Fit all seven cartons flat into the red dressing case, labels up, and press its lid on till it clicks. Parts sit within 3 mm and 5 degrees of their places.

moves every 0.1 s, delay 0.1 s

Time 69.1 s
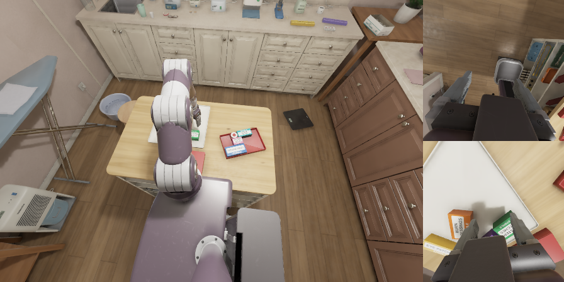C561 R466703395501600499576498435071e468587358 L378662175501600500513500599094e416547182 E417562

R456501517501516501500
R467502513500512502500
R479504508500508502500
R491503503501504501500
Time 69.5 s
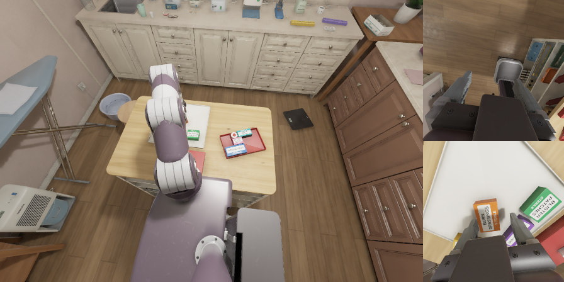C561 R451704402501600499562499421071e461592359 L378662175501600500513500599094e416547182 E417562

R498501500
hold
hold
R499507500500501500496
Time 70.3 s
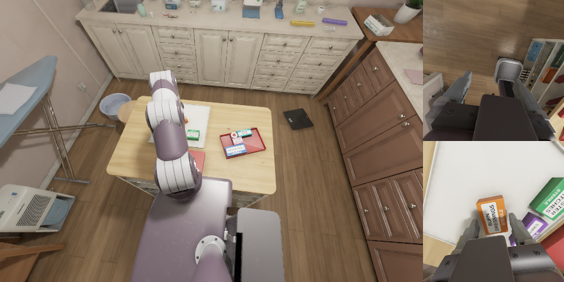C561 R448710403500600499558499419067e459599360 L378662175501600500513500599094e416547182 E417562

R501503499
hold
hold
R501499499500500500496
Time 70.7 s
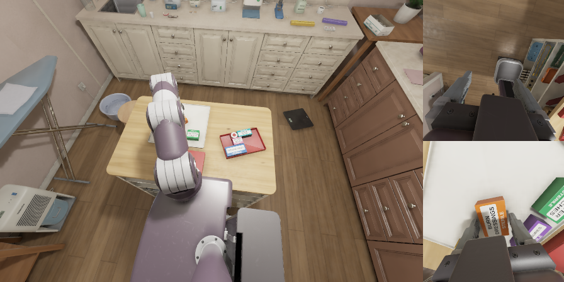C561 R448712403500600499558499419067e459600360 L378662175501600500513500599094e416547182 E417562

hold
R501499499500500500496
hold
R501499499501500500496
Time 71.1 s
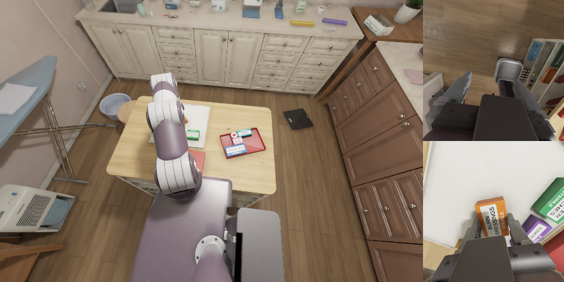C561 R448712403500600499558499419059e459600360 L378662175501600500513500599094e416547182 E417562

hold
hold
hold
R500488499500500501497
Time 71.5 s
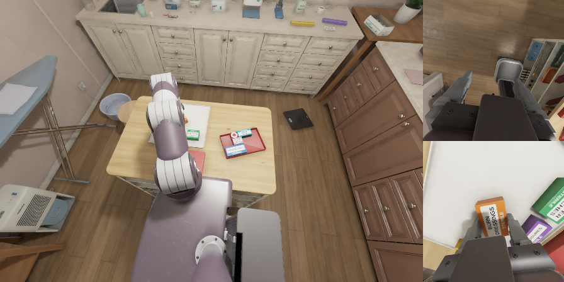C561 R448712403500600500558500419058e459600360 L378662175501600500513500599094e416547182 E417562

R502477498500499501500
R508466496500495500500
R516463491500490499500
R528471486500485500500
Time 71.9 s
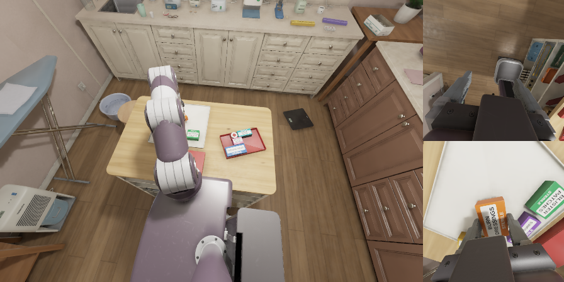C561 R450702402500600500562500421058e460593359 L378662175501600500513500599094e416547182 E417562

R539483480500482500500
R545492478499481499500
R547497477499480499500
R547499477500480499500
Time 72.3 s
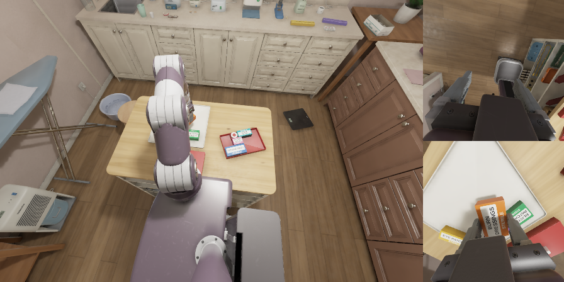C561 R465696395500600500580500440058e468581356 L378662175501600500513500599094e416547182 E417562

R547499477500480499500
R546499477500480499500
R546499476499480499500
R547499476499481499500
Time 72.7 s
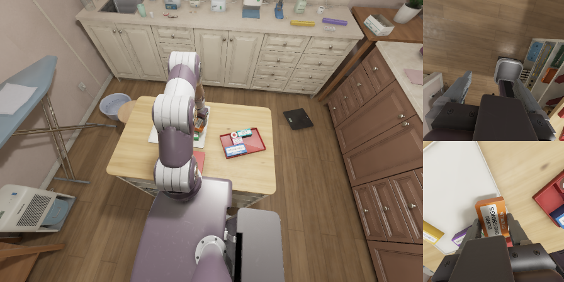C561 R487696384500600500595500469058e484576353 L378662175501600500513500599094e416547182 E417562

R547499477500481499500
R547500477500480499500
R547500477500480499500
R546502477500480499500
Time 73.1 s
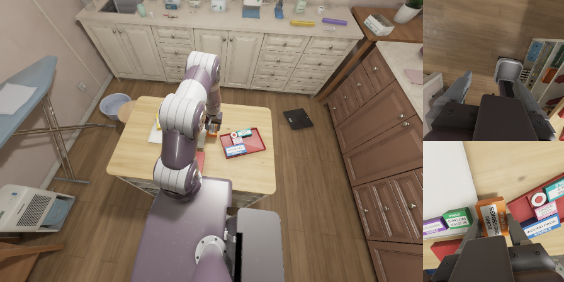C561 R503696376499600500600501493058e494574349 L378662175501600500513500599094e416547182 E417562

R543504478499481499500
R536508482499484498500
R527512487500488498500
R515513492500492499500
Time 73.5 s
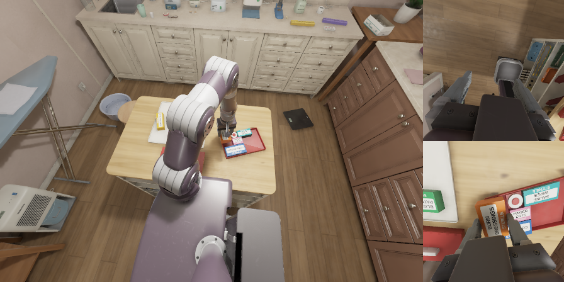C561 R519698369500600500598500518058e506576345 L377662175501600500513500599094e416547183 E417562

R505511497
R500507499
hold
hold
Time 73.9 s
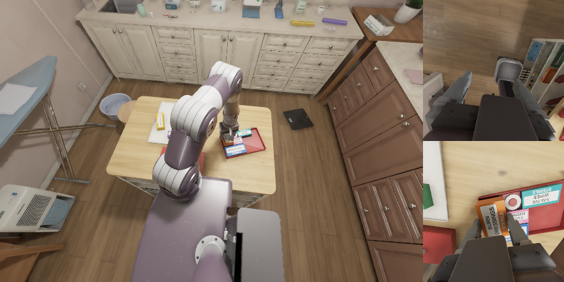C561 R522703367500600500597500523058e509580345 L377662175501600500513500599094e416547182 E417562

hold
hold
R501499499
R501500498
R501502498
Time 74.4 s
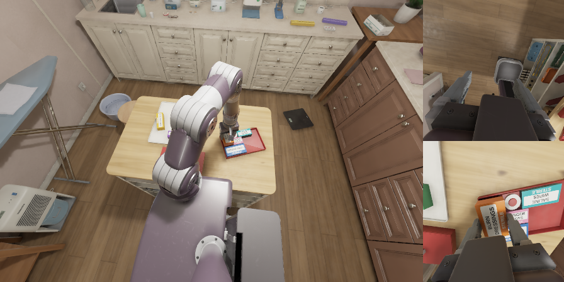C561 R522703367501600500597500523058e509580345 L377662175501600500513500599094e416547182 E417562

R501503498499500501500
R501504499
R500505499
R499505499
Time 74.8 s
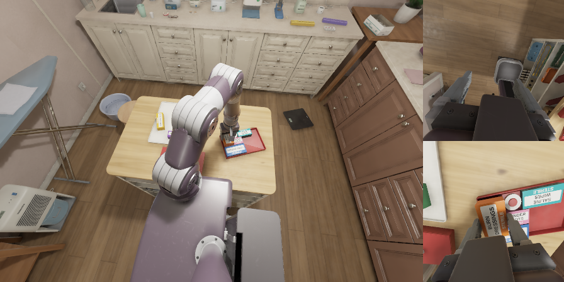C561 R522705367500600499597501523058e510582346 L377662175501600500513500599094e416547182 E417562

R499505499
R500505499
R500505499
R500504499
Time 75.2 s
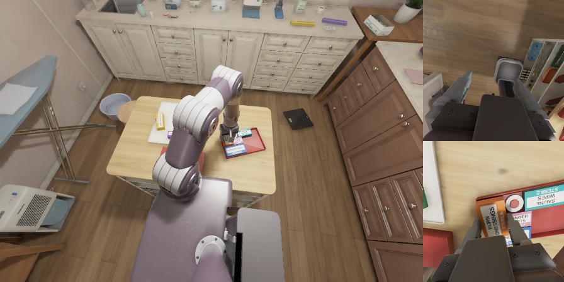C561 R522707367500600499597501523058e510584346 L378662175501600500513500599094e416547182 E417562

R500505499
R500505499
R500503500
R500502500
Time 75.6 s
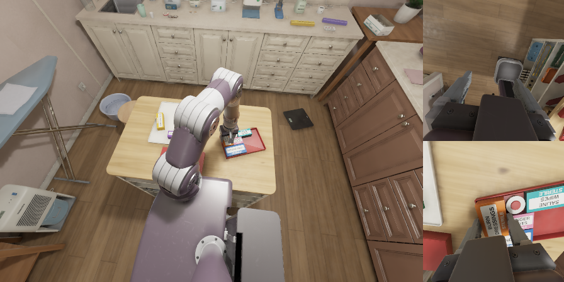C561 R522710367500600499597501523058e511586347 L377662175501600500513500599094e416547182 E417562

R500501499
R500500499501500500508
hold
hold
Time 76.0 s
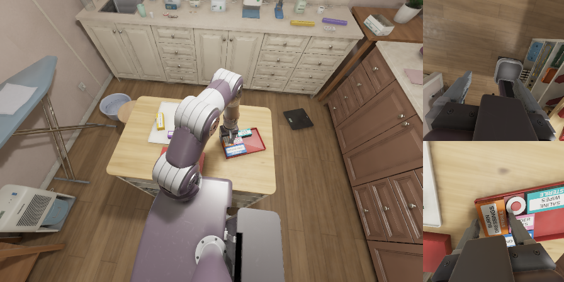C561 R522710367500600499597501523066e511587347 L377662175501600500513500599094e416547182 E417562

hold
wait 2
R496490500
R490482502
R475481508
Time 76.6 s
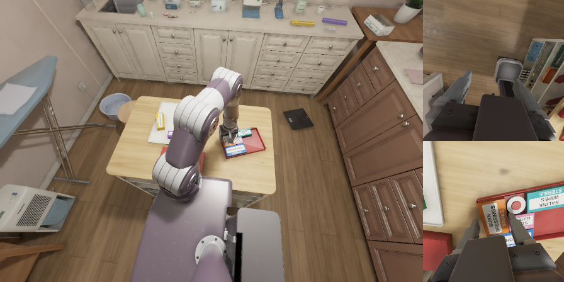C561 R520707368500600500597500523066e509583346 L377661175500600500513500599094e416547182 E417562

R458485514500500500496
R448491517
R445496518500501500495
R444499518
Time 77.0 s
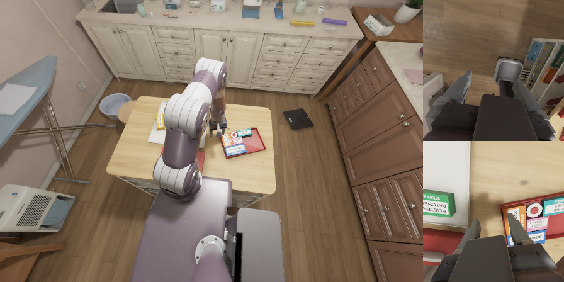C561 R504703373501600499597500523056e499580350 L378662175500600500513500599094e416547183 E417562

R444499519
R444499518
R444499518501501501500
R444499518
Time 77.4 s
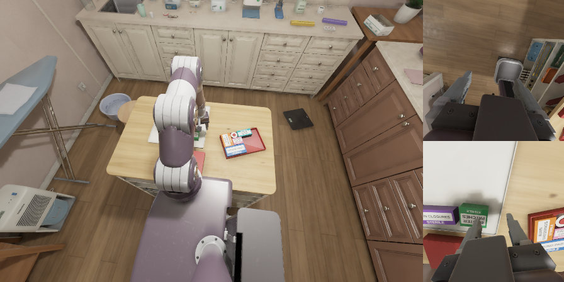C561 R478703382501600500598499521056e477581354 L378662175501600500513500599094e416547182 E417562

R443499519
R443499518500501502500
R444499518
R445499518
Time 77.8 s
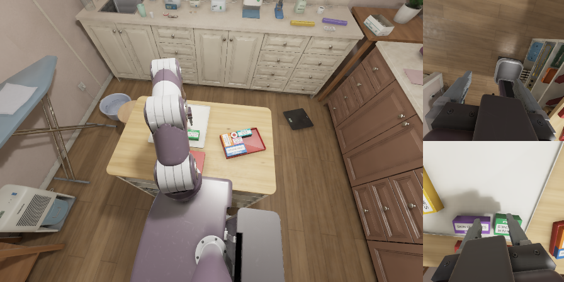C561 R455703390501600500598499520056e462584356 L378662175501600500513500599094e416547182 E417562

R445499518
R444499518500501501500
R445499517
R449500516
